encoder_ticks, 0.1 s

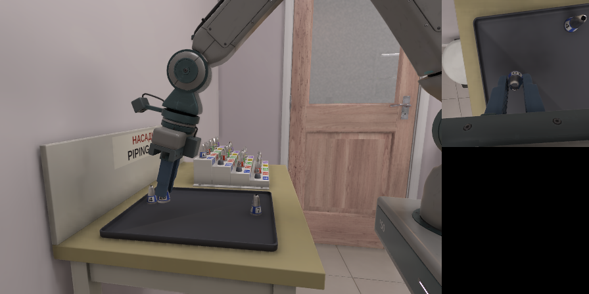R joints -3 27 7 109 -6 29 6, 586 82 79, 26 4 -97, 14 -99 -1, 19. Torso joints 527. Camera 336 484 233, 31 -94 -16, -95 -31 -1
2010,2352,2126,3292,1977,2380,2120,19,527

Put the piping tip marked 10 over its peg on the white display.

2106,2318,2151,3297,2006,2410,2023,16,527
